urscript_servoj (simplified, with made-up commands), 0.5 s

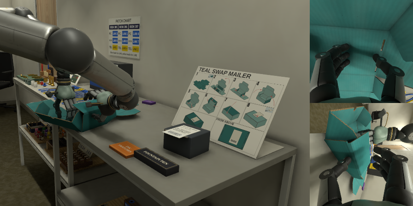R joints 73 50 -99 85 -21 50 48, 547 -88 98, -9 94 -32, -3 31 95, 55, tips 0 -35 145, 23 37 146, 0 37 146, -23 37 146. L joints 98 22 -117 101 -65 3 98, 497 94 20, 0 -1 -100, -34 94 -1, 58, tips 0 38 145, 23 -37 147, 0 -38 147, -23 -37 147. Torso joints 751. Base. Camera 81 -1060 367, 61 76 -22, 78 -62 4
right: servoj([1.2724, 0.8686, -1.7262, 1.4869, -0.3705, 0.8793, 0.8413])
right: rq_move(144)
right: set_thumb([0.000, -0.035, 0.145])
right: set_index([0.023, 0.037, 0.146])
right: set_middle([0.000, 0.037, 0.146])
right: set_ring([-0.023, 0.037, 0.146])
left: servoj([1.7073, 0.3775, -2.0403, 1.7563, -1.1269, 0.0500, 1.7043])
left: rq_move(137)
left: set_thumb([0.000, 0.038, 0.145])
left: set_index([0.023, -0.037, 0.147])
left: set_middle([0.000, -0.038, 0.147])
left: set_ring([-0.023, -0.037, 0.147])
set_torso([0.751])
set_base([0.000, 0.000, 0.0000])

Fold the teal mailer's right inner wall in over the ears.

right: servoj([1.4546, 0.8669, -1.8403, 1.4118, -0.5295, 0.9558, 0.7648])
right: rq_move(130)
right: set_thumb([0.000, -0.042, 0.145])
right: set_index([0.023, 0.040, 0.146])
right: set_middle([0.000, 0.040, 0.146])
right: set_ring([-0.023, 0.040, 0.146])
left: servoj([1.7079, 0.3587, -2.0398, 1.7422, -1.1449, 0.0623, 1.7104])
left: rq_move(119)
left: set_thumb([0.000, 0.042, 0.146])
left: set_index([0.023, -0.043, 0.148])
left: set_middle([0.000, -0.043, 0.148])
left: set_ring([-0.023, -0.043, 0.148])
set_base([0.000, 0.000, -0.0004])
